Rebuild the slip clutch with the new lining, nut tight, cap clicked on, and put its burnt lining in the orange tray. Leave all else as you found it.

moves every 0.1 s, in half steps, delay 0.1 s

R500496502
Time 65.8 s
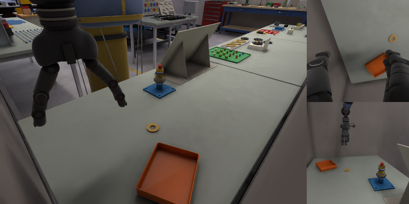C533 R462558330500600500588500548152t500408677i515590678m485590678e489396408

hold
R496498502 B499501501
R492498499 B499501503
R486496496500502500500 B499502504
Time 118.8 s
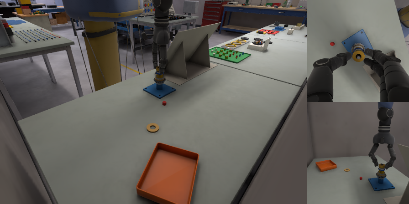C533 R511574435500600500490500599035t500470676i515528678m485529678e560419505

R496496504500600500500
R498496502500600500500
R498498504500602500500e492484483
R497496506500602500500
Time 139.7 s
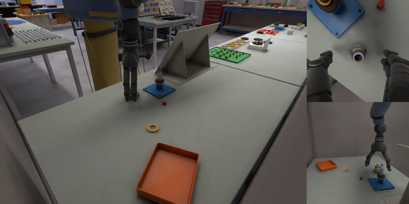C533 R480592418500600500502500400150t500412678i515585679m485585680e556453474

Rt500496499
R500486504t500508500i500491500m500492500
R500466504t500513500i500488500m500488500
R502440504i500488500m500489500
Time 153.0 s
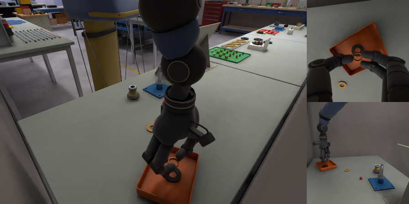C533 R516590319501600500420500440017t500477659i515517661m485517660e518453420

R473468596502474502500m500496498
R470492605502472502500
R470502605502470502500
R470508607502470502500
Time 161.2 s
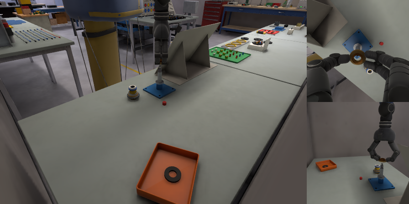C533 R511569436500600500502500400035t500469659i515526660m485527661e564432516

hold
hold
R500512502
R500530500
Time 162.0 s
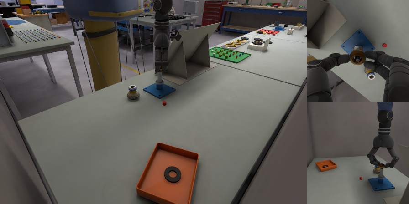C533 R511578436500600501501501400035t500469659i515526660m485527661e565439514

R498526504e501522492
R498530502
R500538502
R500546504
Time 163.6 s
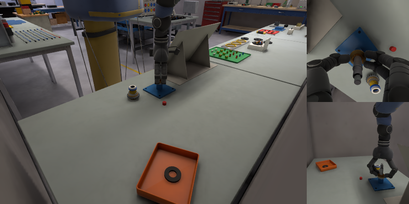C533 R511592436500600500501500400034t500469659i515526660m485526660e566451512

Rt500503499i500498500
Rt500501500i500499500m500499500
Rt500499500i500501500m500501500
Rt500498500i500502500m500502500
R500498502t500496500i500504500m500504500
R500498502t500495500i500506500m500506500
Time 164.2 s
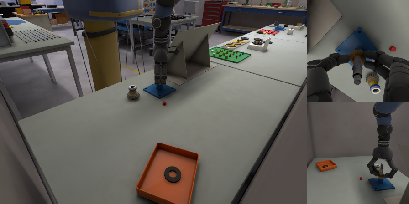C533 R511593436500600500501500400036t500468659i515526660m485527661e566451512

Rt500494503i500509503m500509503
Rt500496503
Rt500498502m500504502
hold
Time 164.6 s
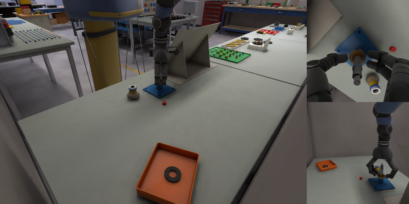C533 R511593436500600500501500400051t500462661i515535663m485536663e566451512

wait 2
R500494502t500501500
R500484502
R498470504e498478498
R498452504e498464502
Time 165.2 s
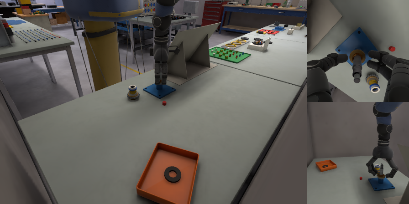C533 R511591436500600500502500400051t500463662i515536663m485536663e566451513

R498442502e498458504
R500452502t500499500e498468504
R498470504e498482500
R500486502e498494496
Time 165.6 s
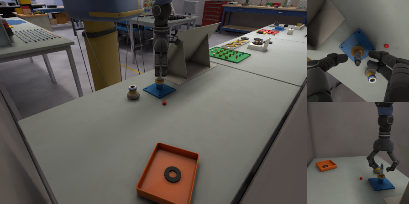C533 R511581436500600500502500400051t500462661i515536663m485537663e565442514

hold
hold
hold
hold
Rt500493506i500507505m500507505
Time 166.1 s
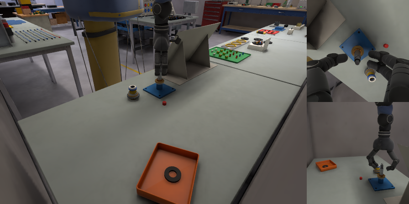C533 R511580436500600500501500400052t500462661i515536663m485537663e565441514

Rt500479514i500524514m500524514
Rt500462516i500536516m500536516
Rt500459509i500540509m500540509
Rt500468502
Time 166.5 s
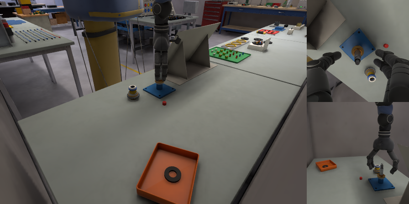C533 R511580436500600500501500400111t500433678i515566679m485567679e565441514

Ri500514499m500514499
Rt500493499i500509499m500508499
Rt500498499
R498492504t500504499i500496499m500496499
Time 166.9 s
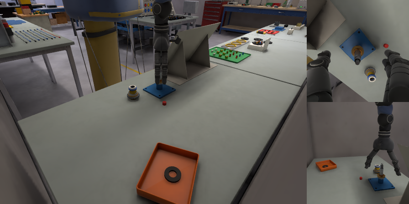C533 R511580436500600500501500400152t500408677i515589678m485589678e565441514

R498474504t500512500i500488500m500489500
R500452502t500511500i500489500m500489500
R500426502t500510500i500489500m500489500
R494408501t500508499i500489499m500489499e491432511
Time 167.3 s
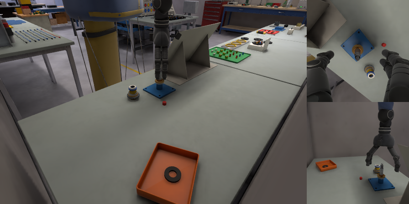C533 R511574436500600500501500400136t500420677i515578678m485578679e565438515

R471414489t500506499i500489499m500490499e486436480
R445438474t500506500i500489500m500489500e486456444
R424472457t500507500i500487500m500488500e486486410
R413496452t500508500i500487500m500487500e484506392
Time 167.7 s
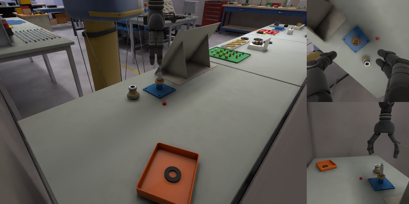C533 R504558432501600499502499400114t500428677i515564678m485565678e562425512

R409510452t500509500i500488500m500488500e482520387
R412518456t500509500i500488500m500488500e478526389
R426540464t500509500i500488500m500488500e481544401
R443562473t500509500i500495500m500495500
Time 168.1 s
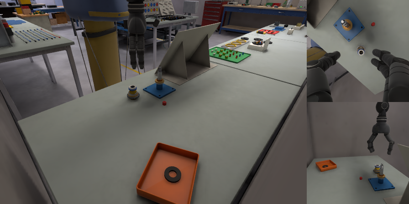C533 R485562421500600500501500400088t500439677i515549678m485550678e558427489

R467580486t500510500i500495500m500495500
R488584497t500510500
R500568504t500501500i500499500m500499500
R500542504t500502500i500496500m500496500
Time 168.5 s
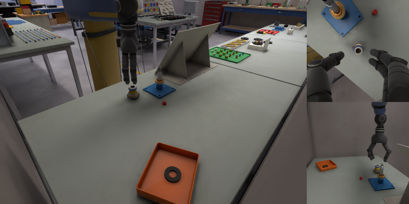C533 R480579418500600501502501400071t500450677i515543678m485544678e557442476

R500516502t500503500i500499500m500499500
R498504504t500505500e498506496
Rt500505500i500501500e498498496
Rt500502500i500499500m500499500
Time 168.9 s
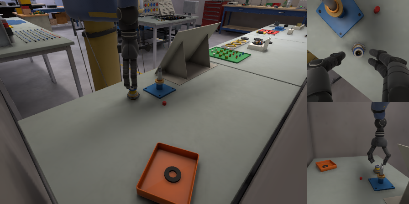C533 R480583418500600500501500400066t500453677i515542678m485542678e557447476

R500498502t500502500i500501500m500501500
R498518502m500501500
R498536502m500501500
R498556502t500501500
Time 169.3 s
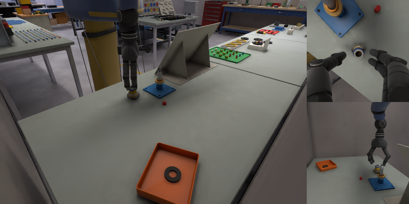C533 R480586418500600500501500400065t500455677i515542678m485543678e557448475

R500564500
R498556502
R498536502e497534494
R500516504e499510494
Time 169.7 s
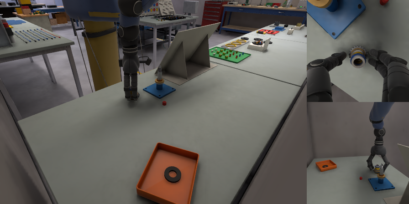C533 R479598418500600500501500400064t500456677i515543678m485543678e556459474

Re500504498
hold
hold
Rt500504500i500496500m500496500
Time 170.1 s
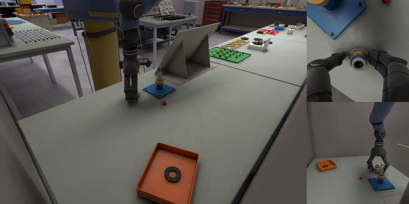C533 R480600418500600500501500400064t500456677i515543678m485543678e556460474

Rt500505500i500495500m500495500
Rt500505500i500495500m500495500
Rt500505500i500495500m500495500
Rt500506500i500495500m500495500
Rt500506500i500495500m500495500
Rt500502500i500499500m500499500
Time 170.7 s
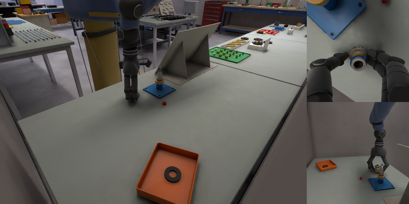C533 R480600418500600500501500400051t500463677i515536678m485536678e556460474

Rt500505498i500496499m500496499
Rt500509497i500493498m500493498
Rt500511497i500492498m500492498
Ri500492498
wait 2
R500476502
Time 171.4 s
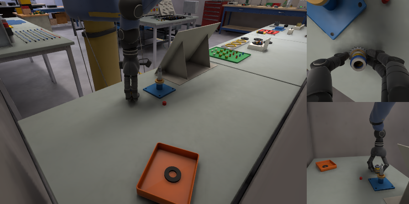C533 R480600418500600500501500400049t500464676i515536678m485536678e556460474

R500454502
R500422504
R499398506e501418508
R507384507
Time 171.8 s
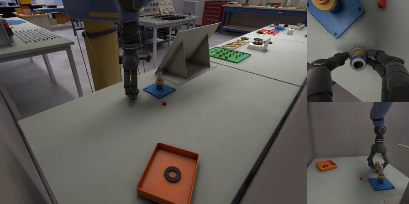C533 R480592418500600500501500400049t500464676i515536678m485536678e557454475

R519388514
R541404527
R564424539
R583456550e520460605
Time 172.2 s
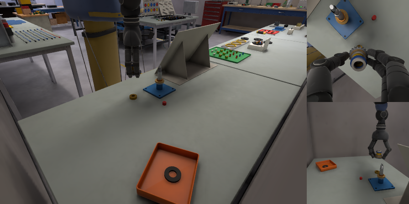C533 R484570421500600499501499400049t500464676i515536678m485536678e558435484

R590484556e520482609
R587500554e517496601
R577504549e512502588
R556502536e505498559
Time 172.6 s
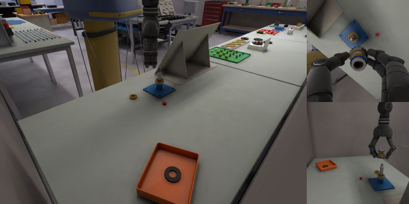C533 R502565431500600500501500400049t500464676i515536678m485536678e562429507

R536498522e499482528
R515496512e496480504
R504496504e497490494
hold
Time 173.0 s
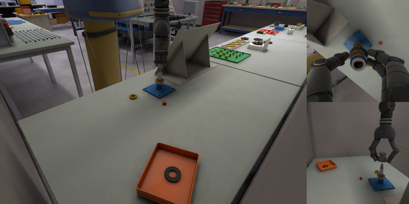C533 R511565436500600500501500400049t500464676i515536678m485536678e563426516

hold
hold
hold
hold
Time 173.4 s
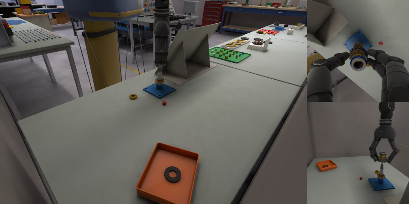C533 R511566436500600500501500400049t500464676i515536678m485536678e563426516

R498494504
hold
hold
hold
R500514502
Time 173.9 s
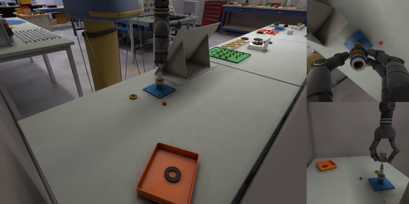C533 R511566437500600500501500400049t500464676i515536678m485536678e563426516

R500534502
R500548502
R500550500
R498540502e504536484
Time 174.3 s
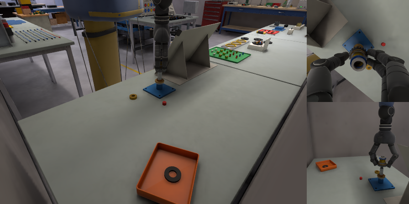C533 R511574436500600500501500400049t500464676i515536678m485536678e564432515

R498528504e503524490
R498520504e501522490
R498520504e503524494
R500520502e503520494
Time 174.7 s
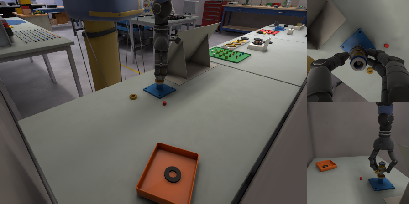C533 R511581436500600500501500400049t500464676i515536678m485536678e564438513

R500520502
R500520502
R498518504
R498516504
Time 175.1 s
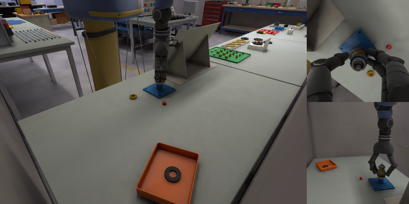C533 R511586436500600500501500400049t500464676i515536678m485536678e565442512

R498512502
R500506502
R500500502
hold
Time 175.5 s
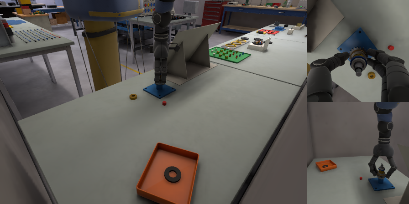C533 R511589436500600500501500400049t500464676i515536678m485535678e565445511

hold
R500498502t500505499i500496499m500496499
Rt500499500i500499500m500499500
Rt500498500i500501500m500502500
Rt500497500i500503500m500503500
Rt500497500i500504500m500504500
Rt500495500i500506500m500505500
Ri500504500
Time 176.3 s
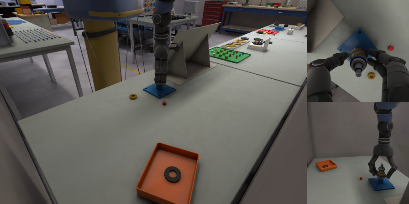C533 R511589436500600500501500400056t500460677i515539678m485539678e565445511

hold
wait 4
R498486502
R498468502
R498458504
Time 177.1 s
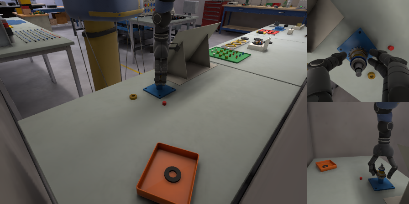C533 R511588436500600500501500400063t500456676i515542678m485542678e565444512

R498460504e498470504
R500470504e496476498
R500484502
hold
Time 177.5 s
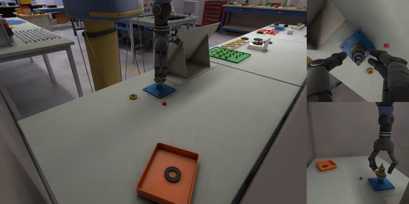C533 R511581436500600500501500400063t500456676i515542678m485542678e564438513

hold
hold
Rt500497501i500503501m500503501
Rt500485504i500515504m500515504
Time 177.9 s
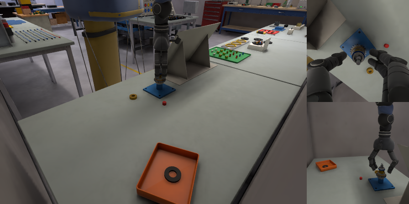C533 R511580436500600500501500400063t500456677i515542678m485542678e564438513

Rt500472504i500531503m500531503
Rt500461501i500536501m500536501
Rt500468497i500533497m500533497
Rt500482496i500520496m500521496
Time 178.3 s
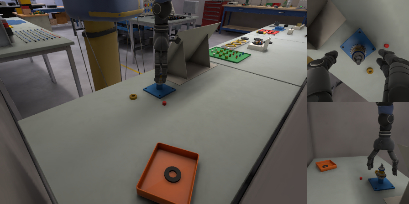C533 R511580436500600500501500400131t500422681i515576681m485576682e564438513

Rt500490496i500510497
Rt500494498
Rt500497499
R500492502t500506500i500495500m500495500
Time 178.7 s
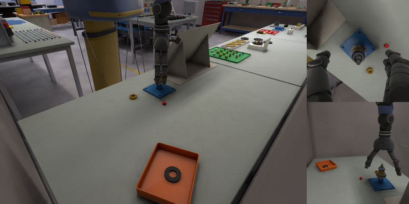C533 R511580436500600500501500400152t500407676i515590678m485590678e564438513

R500474502t500513500i500488500m500488500
R500452504t500512500i500488500m500488500
R498424504t500510500i500489500m500490500
R490410499t500507500i500489500m500489500e487434505
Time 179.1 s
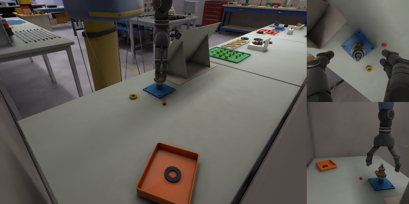C533 R511574436500600500501500400135t500420677i515578678m485578679e564434514

R468422484t500506500i500489500m500489500e485442472
R441448469t500506500i500489500m500489500e483464434
R423478455t500507500i500489500m500489500
R413498450t500507500i500489500m500489500
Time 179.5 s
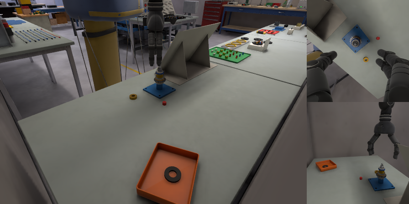C533 R503560432501600500501500400114t500428677i515564678m485565679e561422510

R411512452t500508500i500488500m500489500
R416522456t500508500i500488500m500489500
R430544464t500509499i500488496m500489498e481546401
R447568474t500509500i500488491m500488493e485564418
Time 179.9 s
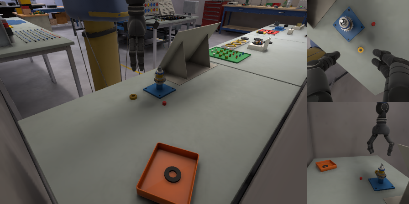C533 R485564421500600500502500400091t500438677i515550678m485552678e557426487

R469586487t500509499i500487484m500488487e494580445
R486594496t500509500i500488486m500487484
R496592502t500512494i500491491m500489489
R500584504t500512489i500497497m500497494
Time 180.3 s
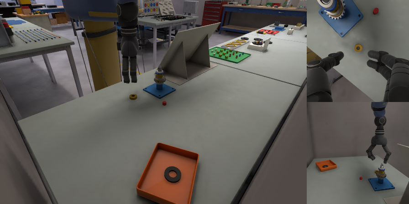C533 R480583418500600501502501400062t500449676i515533662m485535663e556441474

R500562504t500512485i500497499m500498498
R498538502t500512487m500498499e497534490
R498516502t500508495i500499500m500499500
Rt500498505i500497499m500497499
